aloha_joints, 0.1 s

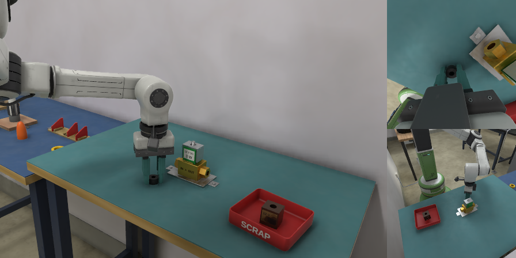R joints -67 65 99 92 -65 -83 -81, 767 111 15, 0 0 -100, 79 -61 0, 26. Torso joints 516. Camera 183 -419 460, 76 54 -36, 59 -81 5
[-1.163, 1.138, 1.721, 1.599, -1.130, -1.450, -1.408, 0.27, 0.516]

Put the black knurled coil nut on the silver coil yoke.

[-1.167, 1.171, 1.686, 1.641, -1.163, -1.496, -1.514, 0.19, 0.515]
